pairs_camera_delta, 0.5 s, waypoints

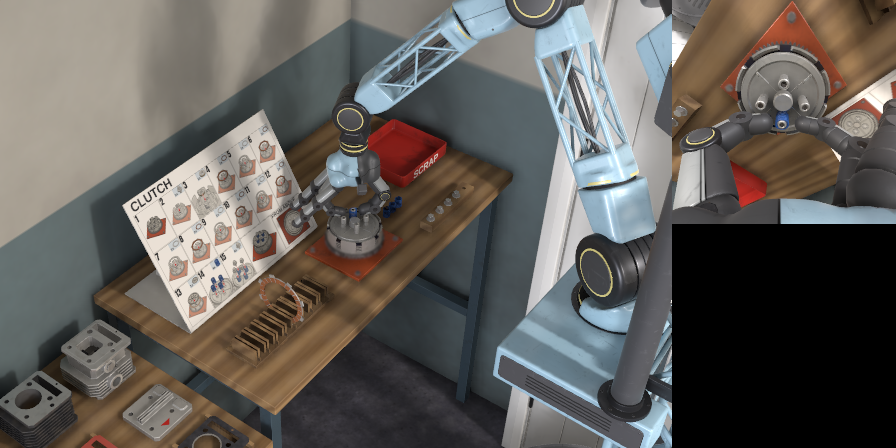R 35 -24 2204, -1 76 65, -99 8 -11, 27, tips 0 -26 157, 30 125 157, 0 24 160, -30 123 159. Base. Camera 1486, 1 -76 -65

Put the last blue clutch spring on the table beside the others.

position x=+0 y=+0 z=+0 rotation rx=+0.1 ry=-0.1 rz=+0.0 grip=-10 thumb thumb_x=+0 thumb_y=+5 thumb_z=+0 index index_x=+0 index_y=+0 index_z=+0 middle middle_x=+0 middle_y=-6 middle_z=+0 ring ring_x=+0 ring_y=+2 ring_z=-2 | base forward=+0 left=+0 turn_left=+0.0
